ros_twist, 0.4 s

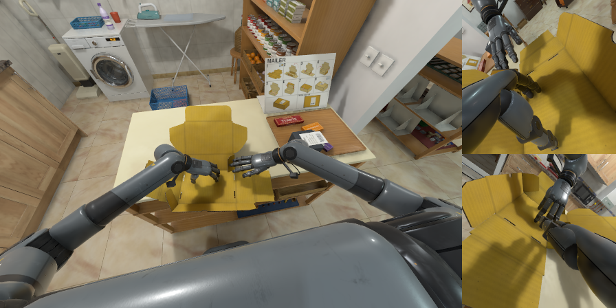R 421 -185 868, 5 15 -99, 27 95 16, 30, tips 58 103 74, 33 142 96, 6 157 96, -22 144 97. L 440 37 859, 2 1 -100, 3 100 1, 84, tips 17 4 124, 28 -97 125, 6 -98 125, -17 -97 121. Base. Head -12 55. Camera 118 -13 1490, 56 -12 -82, -21 -98 0

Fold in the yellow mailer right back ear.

right_twist: {linear: {x: -0.047, y: -0.159, z: -0.021}, angular: {x: 0.00, y: 0.00, z: -0.12}}
right_gripper: {position: 0.028}
right_thumb: {thumb_x: 0.000, thumb_y: 0.000, thumb_z: 0.000}
right_index: {index_x: 0.000, index_y: 0.000, index_z: 0.000}
right_middle: {middle_x: 0.000, middle_y: -0.009, middle_z: 0.012}
right_ring: {ring_x: 0.000, ring_y: 0.000, ring_z: 0.000}
left_twist: {linear: {x: 0.001, y: 0.001, z: 0.000}, angular: {x: 0.00, y: 0.00, z: 0.00}}
left_gripper: {position: 0.090}
left_thumb: {thumb_x: 0.000, thumb_y: 0.000, thumb_z: 0.000}
left_index: {index_x: 0.000, index_y: 0.000, index_z: 0.000}
left_middle: {middle_x: 0.000, middle_y: 0.000, middle_z: 0.000}
left_ring: {ring_x: 0.000, ring_y: 0.000, ring_z: 0.000}
cmd_vel: {linear: {x: 0.000, y: 0.000}, angular: {z: -0.003}}
head: {pan: 0.00, tilt: 0.00}
